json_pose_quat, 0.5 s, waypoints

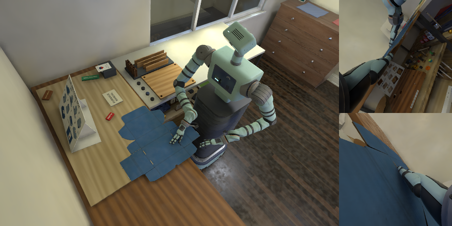R 446 32 774, 33 1 -95, 91 28 31, 27, tips 47 87 63, 23 122 79, 4 131 83. L 296 214 760, 38 -7 -92, -83 42 -37, 25, tips 47 -87 63, 22 -120 81, 3 -129 86. Base. Camera 1027 532 2050, -42 -45 -79, -80 60 9
{"right": {"position": [0.446, 0.032, 0.774], "rotation": [0.130, 0.591, 0.790, 0.102], "gripper": 0.027, "thumb": [0.047, 0.087, 0.063], "index": [0.023, 0.122, 0.079], "middle": [0.004, 0.131, 0.083]}, "left": {"position": [0.296, 0.214, 0.760], "rotation": [0.147, -0.522, 0.830, -0.132], "gripper": 0.025, "thumb": [0.047, -0.087, 0.063], "index": [0.022, -0.120, 0.081], "middle": [0.003, -0.129, 0.086]}, "base": [0.000, 0.000, 0.000]}

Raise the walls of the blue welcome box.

{"right": {"position": [0.446, 0.031, 0.769], "rotation": [0.123, 0.591, 0.792, 0.091], "gripper": 0.011, "thumb": [0.047, 0.088, 0.063], "index": [0.023, 0.114, 0.087], "middle": [0.004, 0.124, 0.091]}, "left": {"position": [0.368, 0.218, 0.759], "rotation": [0.145, -0.512, 0.836, -0.135], "thumb": [0.047, -0.087, 0.062], "index": [0.023, -0.120, 0.082], "middle": [0.003, -0.128, 0.086]}}
